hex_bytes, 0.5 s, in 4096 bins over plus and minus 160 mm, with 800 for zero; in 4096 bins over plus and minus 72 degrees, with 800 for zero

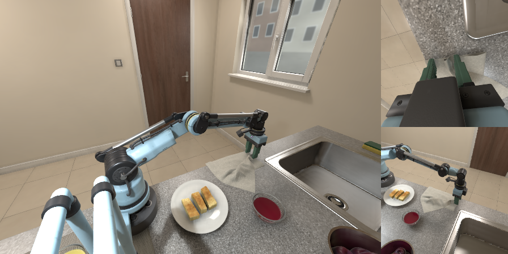R 316 476 599, 2 100 1, 38 0 -93, 39. Camera 1404, 0 47 88, 100 0 0

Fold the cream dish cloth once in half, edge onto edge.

7488DC61C7FB823791941
